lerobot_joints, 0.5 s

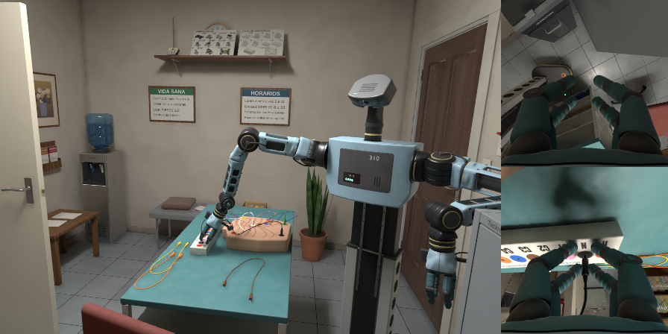R joints -64 129 -30 92 -21 -15 120, 295 -655 64, 22 -40 -89, 89 46 1, 17, tips 19 -17 131, 19 17 132, -19 12 131, -19 -10 131. L joints 71 79 -84 127 -104 87 49, 369 319 207, -1 10 -99, 100 1 -1, 24, tips 19 20 131, 19 -20 131, -19 -20 131, -19 20 131. Torso joints 829. Base. Camera 1286 400 693, -77 -61 -19, -63 78 2
{"right_j1.pos": -63.8, "right_j2.pos": 128.5, "right_j3.pos": -29.6, "right_j4.pos": 92.3, "right_j5.pos": -21.3, "right_j6.pos": -14.6, "right_j7.pos": 120.0, "right_grip.pos": 15, "right_thumb_x.pos": 18.8, "right_thumb_y.pos": -16.8, "right_thumb_z.pos": 131.1, "right_index_x.pos": 18.6, "right_index_y.pos": 16.6, "right_index_z.pos": 131.5, "right_middle_x.pos": -18.6, "right_middle_y.pos": 11.9, "right_middle_z.pos": 131.3, "right_ring_x.pos": -18.6, "right_ring_y.pos": -10.1, "right_ring_z.pos": 131.2, "left_j1.pos": 71.0, "left_j2.pos": 79.2, "left_j3.pos": -83.9, "left_j4.pos": 126.6, "left_j5.pos": -104.1, "left_j6.pos": 86.6, "left_j7.pos": 48.6, "left_grip.pos": 21, "left_thumb_x.pos": 18.7, "left_thumb_y.pos": 20.0, "left_thumb_z.pos": 131.2, "left_index_x.pos": 18.6, "left_index_y.pos": -19.7, "left_index_z.pos": 131.0, "left_middle_x.pos": -18.6, "left_middle_y.pos": -19.6, "left_middle_z.pos": 131.5, "left_ring_x.pos": -18.6, "left_ring_y.pos": 20.2, "left_ring_z.pos": 131.3, "t1.pos": 828.8, "forward.pos": 0.0, "left.pos": 0.0, "turn_left.pos": 0.0}

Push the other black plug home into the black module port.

{"right_j1.pos": -65.6, "right_j2.pos": 127.3, "right_j3.pos": -27.5, "right_j4.pos": 90.0, "right_j5.pos": -21.7, "right_j6.pos": -13.2, "right_j7.pos": 119.7, "right_grip.pos": 15, "right_thumb_x.pos": 18.5, "right_thumb_y.pos": -16.1, "right_thumb_z.pos": 131.0, "right_index_x.pos": 18.6, "right_index_y.pos": 16.6, "right_index_z.pos": 130.5, "right_middle_x.pos": -18.6, "right_middle_y.pos": -3.1, "right_middle_z.pos": 124.6, "right_ring_x.pos": -18.6, "right_ring_y.pos": 7.7, "right_ring_z.pos": 122.5, "left_j1.pos": 71.1, "left_j2.pos": 78.7, "left_j3.pos": -83.8, "left_j4.pos": 126.2, "left_j5.pos": -104.0, "left_j6.pos": 86.9, "left_j7.pos": 48.7, "left_grip.pos": 21, "left_thumb_x.pos": 18.7, "left_thumb_y.pos": 20.0, "left_thumb_z.pos": 131.2, "left_index_x.pos": 18.6, "left_index_y.pos": -19.8, "left_index_z.pos": 130.9, "left_middle_x.pos": -18.6, "left_middle_y.pos": -19.6, "left_middle_z.pos": 131.5, "left_ring_x.pos": -18.6, "left_ring_y.pos": 20.1, "left_ring_z.pos": 131.3, "t1.pos": 828.4, "forward.pos": -0.1, "left.pos": -0.1, "turn_left.pos": 0.0}
